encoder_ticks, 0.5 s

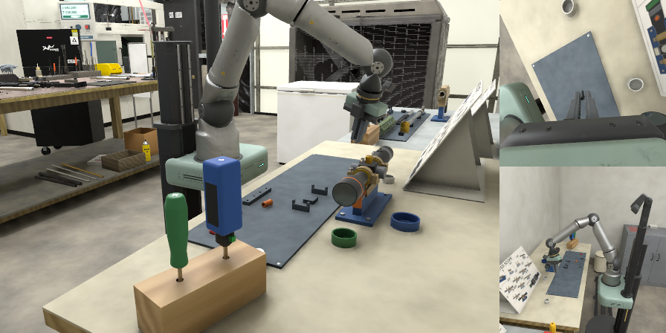R joints 29 29 45 105 -7 65 -54, 477 92 109, -23 20 -95, 92 -29 -28, 8. Torso joints 470. Base. Camera 783 -1063 378, -48 82 -30, 87 50 -2
2381,2380,2561,3238,1974,2784,1430,8,470,0,0,2048

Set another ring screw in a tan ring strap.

2296,2460,2402,2986,1791,3054,1521,0,470,0,0,2048
